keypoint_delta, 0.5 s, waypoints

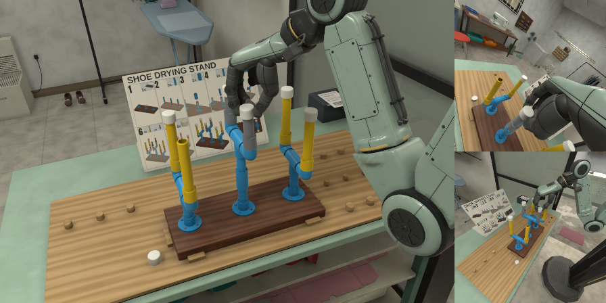R 27 344 669, -8 99 7, -78 -11 61, 10, tips 17 42 147, 33 78 151, 7 64 145, -14 51 68. Base. Camera 695, -3 55 83, 100 6 0

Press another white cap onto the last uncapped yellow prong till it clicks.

R499490499493499507508501495t505522492i495480493m500497499r500501499 B500500500
